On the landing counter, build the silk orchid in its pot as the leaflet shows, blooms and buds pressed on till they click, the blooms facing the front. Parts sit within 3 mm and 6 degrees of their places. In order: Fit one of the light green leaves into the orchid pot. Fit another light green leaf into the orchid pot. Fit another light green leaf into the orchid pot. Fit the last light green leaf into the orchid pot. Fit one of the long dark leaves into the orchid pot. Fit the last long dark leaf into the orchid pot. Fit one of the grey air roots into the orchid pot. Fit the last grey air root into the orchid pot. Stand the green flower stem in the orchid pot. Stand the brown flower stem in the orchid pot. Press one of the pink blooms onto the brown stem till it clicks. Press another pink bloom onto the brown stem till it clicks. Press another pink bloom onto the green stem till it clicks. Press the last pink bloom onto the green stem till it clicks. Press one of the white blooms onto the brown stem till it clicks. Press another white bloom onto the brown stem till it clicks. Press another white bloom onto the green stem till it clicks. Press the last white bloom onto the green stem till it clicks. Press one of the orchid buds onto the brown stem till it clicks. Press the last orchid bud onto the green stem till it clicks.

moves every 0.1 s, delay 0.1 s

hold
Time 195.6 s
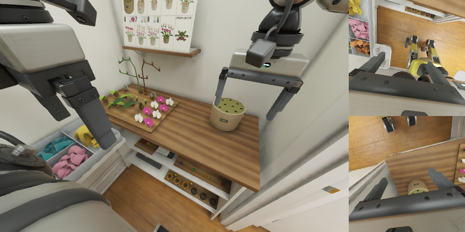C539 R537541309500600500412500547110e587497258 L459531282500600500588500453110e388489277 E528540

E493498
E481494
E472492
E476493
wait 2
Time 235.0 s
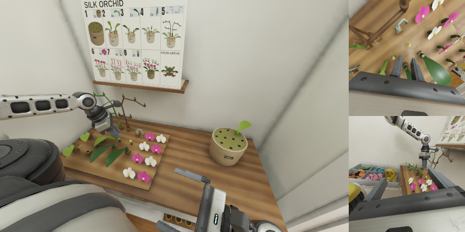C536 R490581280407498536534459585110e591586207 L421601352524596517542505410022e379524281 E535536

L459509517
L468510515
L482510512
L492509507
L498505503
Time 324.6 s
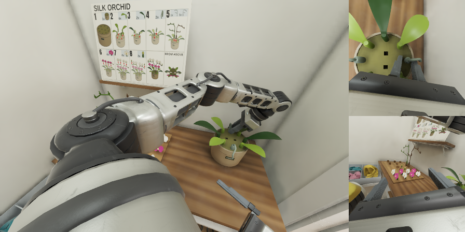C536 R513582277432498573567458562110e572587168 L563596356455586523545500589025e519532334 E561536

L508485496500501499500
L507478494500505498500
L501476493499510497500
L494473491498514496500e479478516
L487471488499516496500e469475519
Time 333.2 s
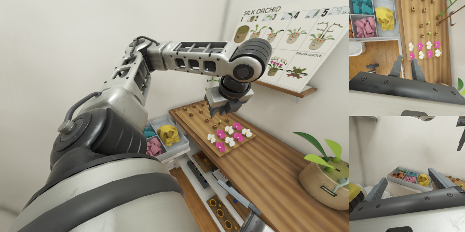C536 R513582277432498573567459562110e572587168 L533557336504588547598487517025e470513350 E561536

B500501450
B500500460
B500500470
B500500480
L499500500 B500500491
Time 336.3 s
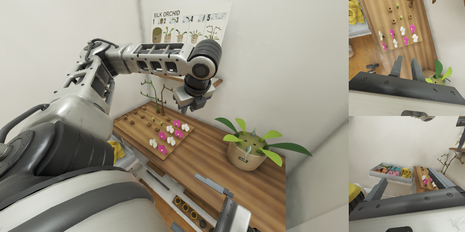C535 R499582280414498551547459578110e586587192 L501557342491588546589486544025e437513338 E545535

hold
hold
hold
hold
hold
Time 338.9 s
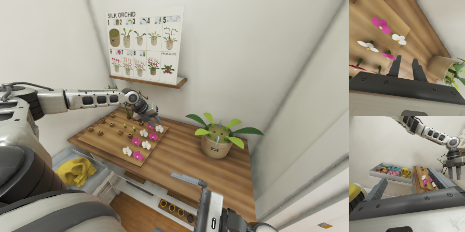C535 R488582279406498533531459586110e591587210 L470598374542587525590457497030e397532312 E533535

L458512534515504504500
L458509535516503505500
L457505535517503506500
L455502535517502506500
L454500533516501506500
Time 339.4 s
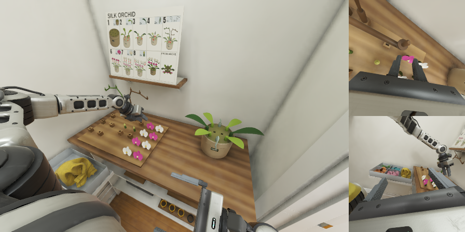C535 R488582279406498533531459586110e591587210 L446603392537580547593469479030e393533308 E533535

L453499531515499507500
L452498528515498507500
L451498526514497507500
L452501523512497507500
L458503520509497507500
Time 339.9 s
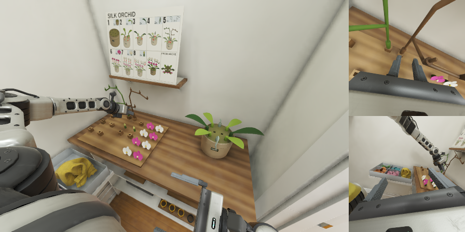C535 R488582280406498533531459586110e591587210 L420603408526569568596487476030e392534307 E533535

L470506516507497506500
L483508513504498504500e508504511
L494508509e509503510
L501504507501500501500
L501504503
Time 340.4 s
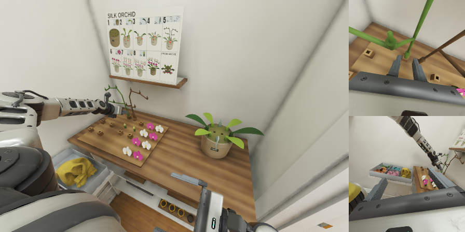C535 R488582279406498533531459586110e591587210 L409606416519564575598497478030e396536311 E533535

hold
hold
hold
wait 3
L502504507501501499500
L503510513
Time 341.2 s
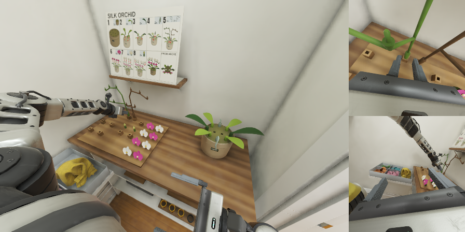C535 R488582280406498533531459586110e591587210 L409607417519563575597497478030e398538313 E533535

L504514515
L504512514
L503509510
L502506506
hold
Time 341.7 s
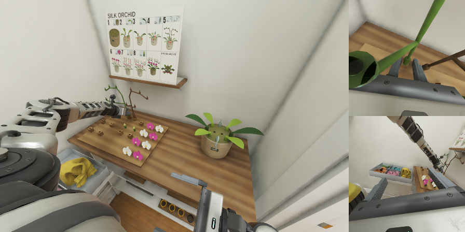C535 R488582279406498533531459586110e591587210 L411612423520563575597496477030e405545317 E533535

L500501500
hold
hold
L500500500500500500470
hold
hold
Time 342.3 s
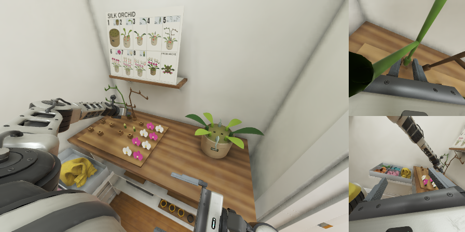C535 R488582280406498533531459586110e591587210 L411613423520563575597496477028e405546318 E533535

hold
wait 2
L500491501e496497497
L499483501e492494495
L499482500
L499486500
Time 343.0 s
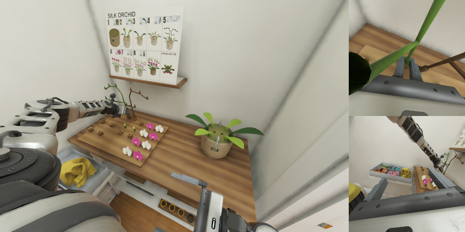C535 R488582279406498533531459586110e591587210 L411609423520564575597496477014e404544317 E533535

hold
L499498499
L498499492
L496498484
L497493475
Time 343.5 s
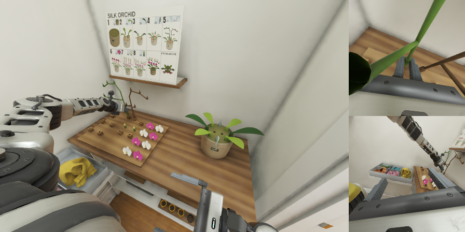C535 R488582279406498533531459586110e591587210 L410606421520563575597496477014e399540313 E533535

L501489469
L506487470
L510487475
L512487479
L515484478
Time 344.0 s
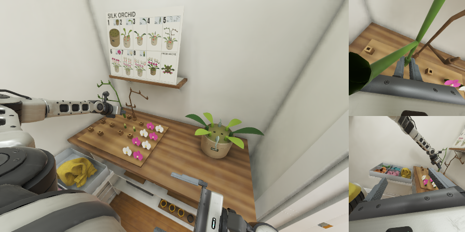C535 R488582280406498533531459586110e591587210 L412600408520563575597497477014e389533303 E533535

L522478474
L529472471
L534470472500500501500e489496480
L538471474e493502487
L541472476
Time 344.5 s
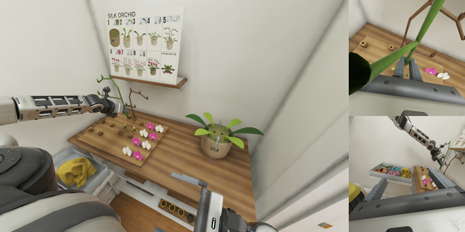C535 R488582280406498533531459586110e591587210 L425588394519563575597497477014e383528292 E533535

L542473477
L544475478
L546477480
L547478482
L548480482
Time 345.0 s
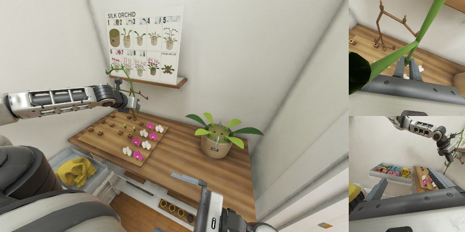C535 R488582280406498533531459586110e591587210 L451572380519563575597497477014e385530296 E533535

L550483483500500501500
L551485485
L552488486
L552490487
L553494487e545500539
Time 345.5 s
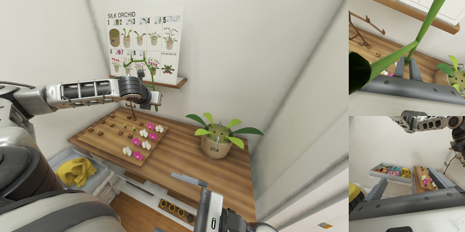C535 R488582279406498533531459586110e591587210 L478564372519563575597498477014e400532315 E533535

L554497488500501501500
L554499490
L554503490
L554507490
L554509490500500500500e556502516
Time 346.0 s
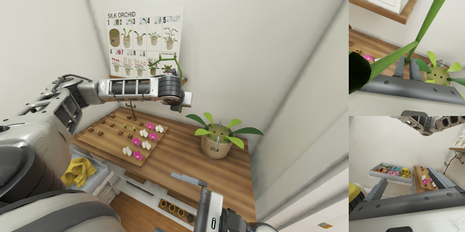C535 R488582279406498533531459586110e591587210 L508563366518564575597499477014e429534332 E533535

L553513491
L551516492
L548522491
L544527491
L535530493500501501500
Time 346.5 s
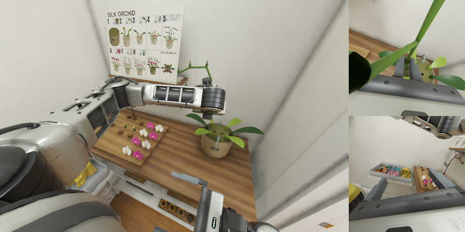C535 R488581280406498533531459586110e592586211 L536571361518564575597499477014e457538334 E533535

L524529494e526513494
L513523496e513508496
L505516498
L501509499
hold
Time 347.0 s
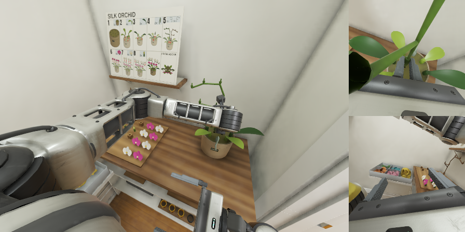C535 R488582280406498533531459586110e591587210 L545585359518564575597500477014e465543332 E533535

hold
hold
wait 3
L500502501499499500500
L501504502
hold
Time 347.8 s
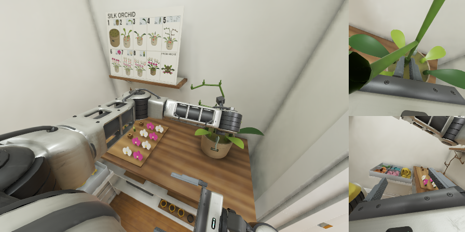C535 R488582279406498533531459586110e591587210 L545585359517565574597500477014e465544332 E533535

L500502500
L500503500
L500506500
L500511500
L500514500
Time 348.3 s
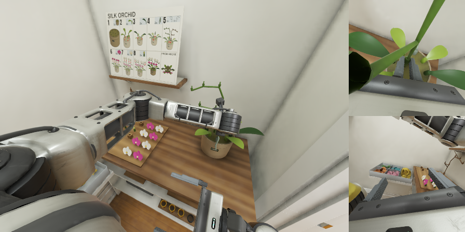C535 R488582279406498533531459586110e591587210 L545587359517565574597500477014e465545332 E533535

L500513500
L500510500
L500505500
hold
hold
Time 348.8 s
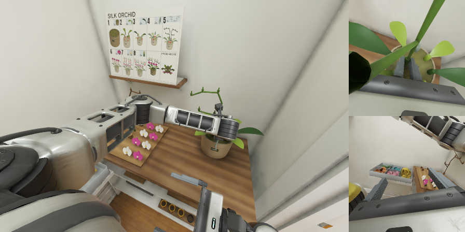C535 R488582280406498533531459586110e591587210 L545593359517565574597500477014e465548331 E533535

L500501500500500500510
hold
hold
L500500500
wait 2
L498494493
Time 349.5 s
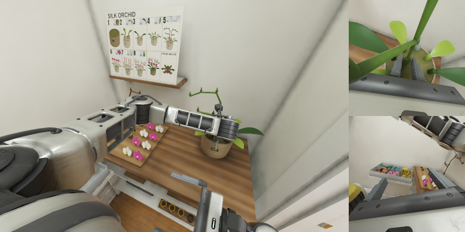C535 R488582279406498533531459586110e591587210 L545593359517565574597500477024e465548331 E533535

L495487487
L490482487e492490504
L484481491e487488505
L475481497500499500500
L465482504501498500500
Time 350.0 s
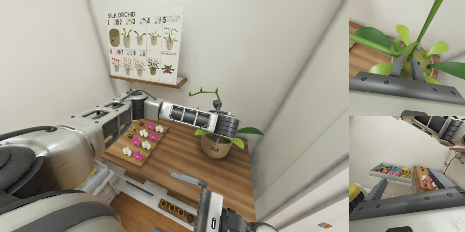C535 R488582279406498533531459586110e591587210 L538584354517564574597500478024e459543333 E533535

L456486511
L451490516501498500500e450490501
L449494519501498501500
L450496520501498501500
L450499521501498500500
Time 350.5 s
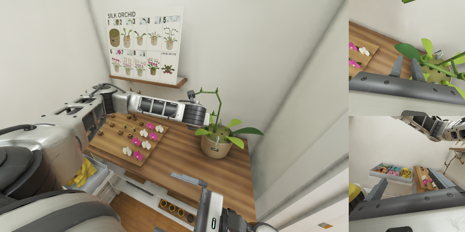C535 R488582279406498533531459586110e591587210 L512579362515563576598500481024e433539332 E533535

L450501521501498500506
L450502521502498500500e454492481
L450504521502497500500
L450506521
L450508521501498501500
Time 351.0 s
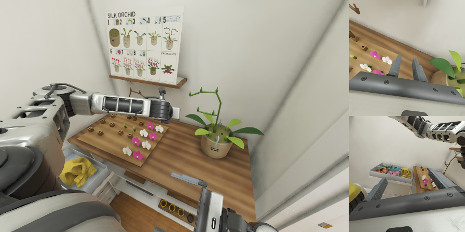C535 R488582279406498533531459586110e591587210 L484580374512561578599501485030e407536321 E533535

L451510521501498501500
L451511521501498500500
L451512521501498500500
L452514522502498500500
L453515522502498500500
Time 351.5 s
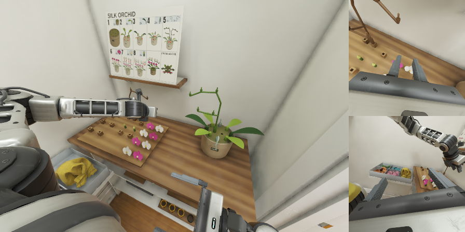C535 R488582280406498533531459586110e591587210 L460586384509559580599502488030e394534310 E533535

L454517522501498500500
L455518523501498500500
L456519524501498500500
L457520526501498500500
L461522528501498500500
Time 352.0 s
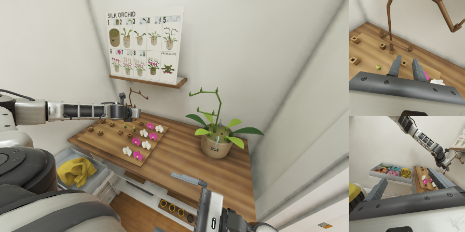C535 R488582279406498533531459586110e591587210 L435596397506558582600502492030e389532303 E533535

L470522528502498500500
L479520526
L489514519501499501500
L497508513
L500504506
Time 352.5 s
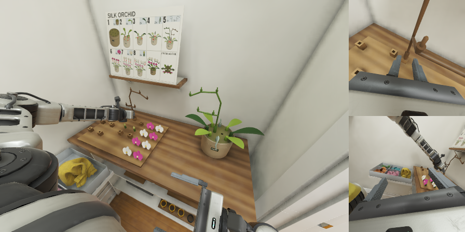C535 R488582279406498533531459586110e591587210 L423606410504556583600503494030e394536308 E533535

hold
L500500500
hold
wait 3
L500505507500499499500
L501509514501499499500e512505512
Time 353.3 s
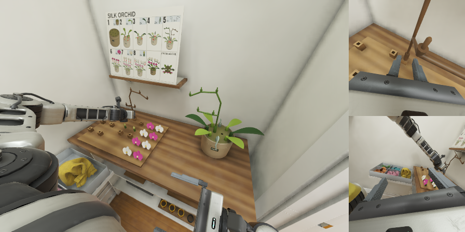C535 R488582280406498533531459586110e591587210 L423606411503556583600503494030e395537310 E533535

L502511516
L501509516
L500508511
L500505507
L500502503
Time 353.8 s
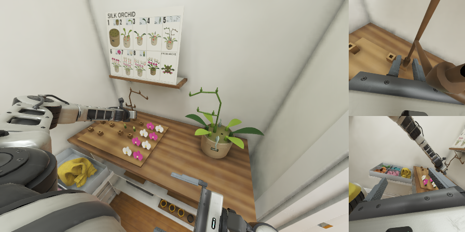C535 R488582279406498533531459586110e591587210 L423611418503555584600502495030e402541316 E533535

hold
hold
L500500500500500500470
hold
hold
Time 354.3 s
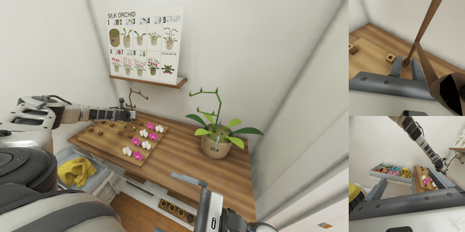C535 R488582279406498533531459586110e591587210 L423612419503555584600502495015e402541316 E533535

hold
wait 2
L500492499
L500484499
L500483499
L500487500
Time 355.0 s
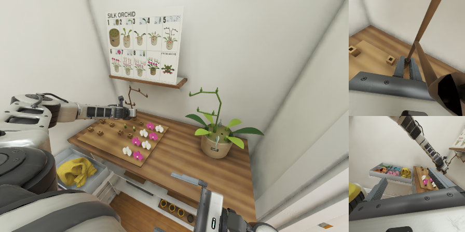C535 R488582280406498533531459586110e591587210 L423607419503555584600502495014e400539315 E533535

L500493500
L500497499
L497499493
L495498486
L496495478
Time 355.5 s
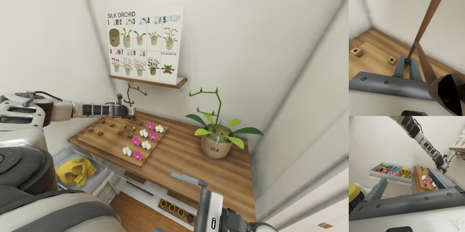C535 R488582279406498533531459586110e591587210 L422605417503555584600502495014e399538314 E533535

L500492474
L508486473
L517480475
L527474478
L534470481
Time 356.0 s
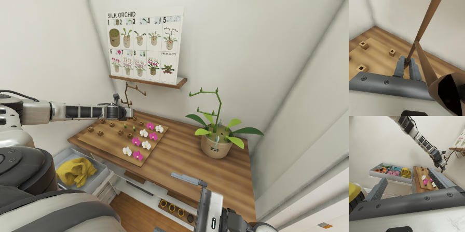C535 R488582280406498533531459586110e591587210 L427597403503555584600502495014e390533305 E533535

L539468484
L540467486499500500500
L541467488
L541468488
L541468488
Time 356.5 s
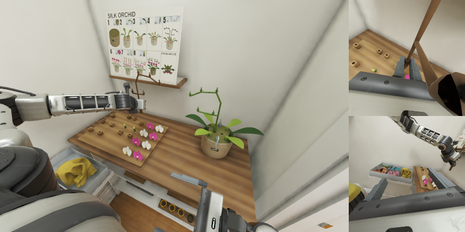C535 R488582279406498533531459586110e591587210 L448579395503555583600502495014e391532305 E533535

L540468487500500499500
L540468485
L540468483e520495521
L539468481e523493522
Re500501500 L538468480499500500500e526492522
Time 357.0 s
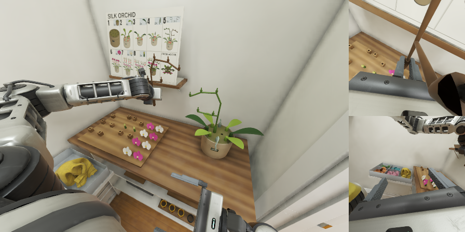C535 R488583280406498533531458586110e591587210 L472561385504555583600501495014e402532317 E533535

L539471479e530492522
L539471479e535490522
L540473477e537490521
L541476476e540487519
L543479476
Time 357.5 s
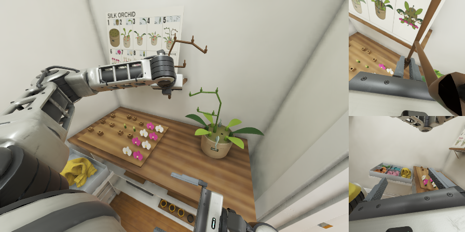C535 R488582279406498533531459586110e591587210 L491546374504556583600501495014e416527326 E533535

L544482476
L545487476
L547493476500500499500
L548501477e551488503
L549509480e547480498
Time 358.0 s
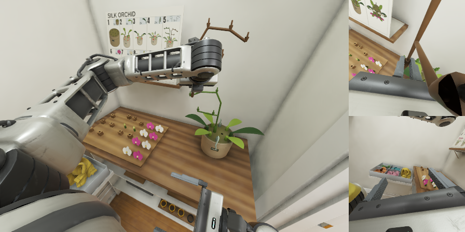C535 R488582279406498533531459586110e591587210 L519539360504556582600501495014e448520334 E533535

L547516483e547483494
L546522485499501500500e544498494
L543528489e543510493
L541533492499500499500e540516492
L537538494e534520492
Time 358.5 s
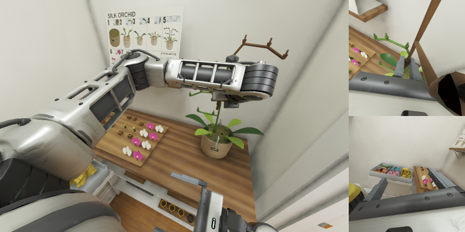C535 R488582280406498533531459586110e591587210 L541550354503557582600501495014e469517331 E533535

L532541497e528522492
L524545501e521525493
L516547505e514526495
L507543508e504522498
L500536508e499517500
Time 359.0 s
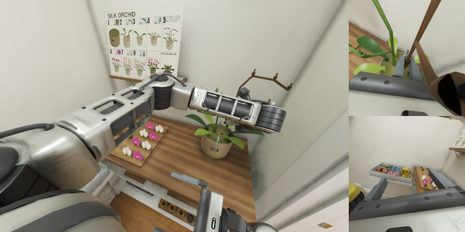C535 R488582279406498533531459586110e591587210 L555576354504557582600500496014e484532326 E533535

L496526507
L495516506
L496507503
hold
L500500500
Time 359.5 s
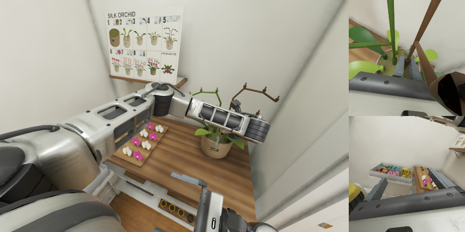C535 R488582280406498533531459586110e591587210 L553584357504557582600500495014e483536327 E533535

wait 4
L501502500
L501505500500501500500
L501507500
L500509500
L500512500
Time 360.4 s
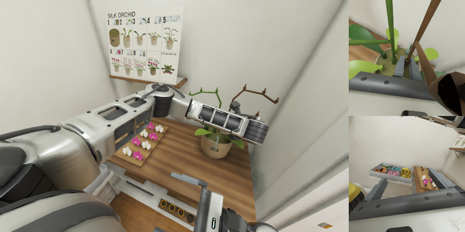C535 R488582279406498533531459586110e591587210 L554586357505557582600500494014e483538327 E533535

L500514500
L500512500
L500509500
hold
hold
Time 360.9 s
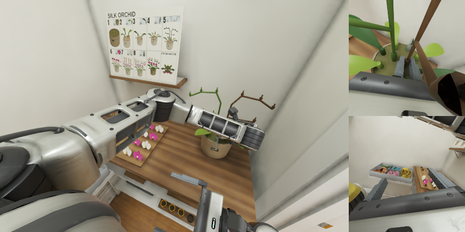C535 R488582280406498533531459586110e591587210 L554592357505557582600500494014e483540326 E533535

hold
L500502500499500500510
hold
hold
hold
hold
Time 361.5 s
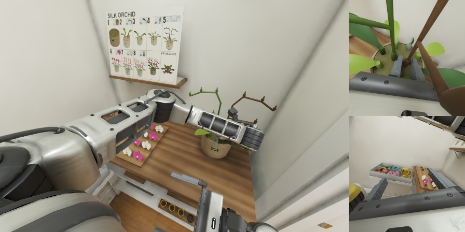C535 R488582279406498533531459586110e591587210 L554592357505558582600500494024e483541326 E533535

hold
L499494492
L498489484
L493486478e499489502
L486486476
L474484478499501500500
